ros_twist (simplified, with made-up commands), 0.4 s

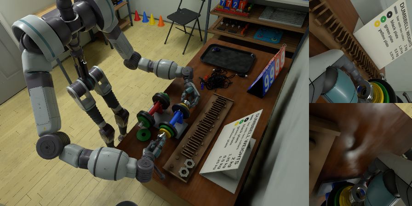R 614 -95 91, -1 100 -1, -67 -1 -74, 25, tips 23 27 153, 25 90 155, 9 56 79. L 610 221 83, 0 -100 -2, -88 -1 47, 27, tips 28 -24 153, 28 -86 155, 9 -56 79. Base. Camera 991 -549 1090, -42 50 -75, 82 56 -9

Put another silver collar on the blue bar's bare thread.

right_twist: {linear: {x: 0.001, y: -0.012, z: 0.000}, angular: {x: -0.01, y: 0.26, z: -0.01}}
right_gripper: {position: 0.010}
right_thumb: {thumb_x: 0.000, thumb_y: 0.000, thumb_z: 0.000}
right_index: {index_x: 0.000, index_y: 0.000, index_z: 0.000}
right_middle: {middle_x: 0.000, middle_y: 0.000, middle_z: 0.000}
left_twist: {linear: {x: 0.001, y: 0.010, z: -0.002}, angular: {x: -0.01, y: -0.26, z: 0.01}}
left_gripper: {position: 0.012}
left_thumb: {thumb_x: 0.000, thumb_y: 0.000, thumb_z: 0.000}
left_index: {index_x: 0.000, index_y: 0.000, index_z: 0.000}
left_middle: {middle_x: 0.000, middle_y: 0.000, middle_z: 0.000}
cmd_vel: {linear: {x: 0.000, y: 0.000}, angular: {z: 0.000}}
